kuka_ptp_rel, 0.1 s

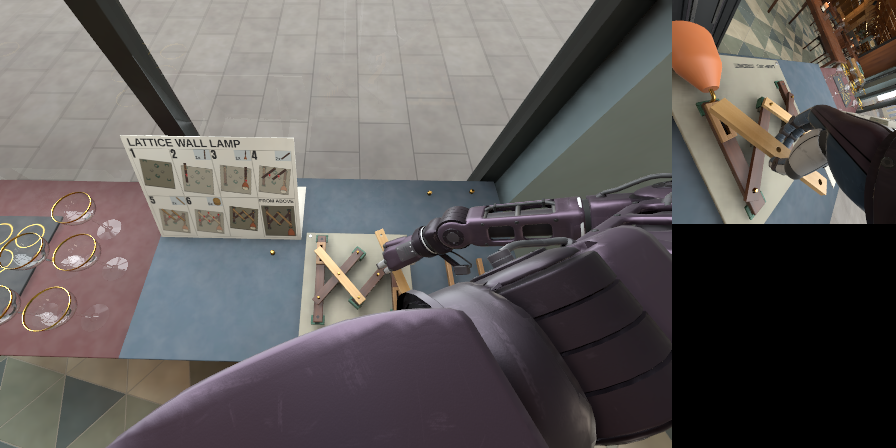R joints 3 78 -58 119 73 -25 -63, 253 -240 114, 19 -10 -98, 3 100 -9, 19, tips 13 24 104, 20 56 105, 5 56 105, -8 34 51, -18 34 46. Torso joints 848. Base. Head -22 63. Camera 108 -28 749, 42 -17 -89, -38 -92 0

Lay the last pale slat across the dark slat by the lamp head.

PTP_REL {A1 2.63, A2 -3.78, A3 -0.47, A4 -4.05, A5 4.27, A6 -6.38, A7 -5.75}
GRIP(4.3)
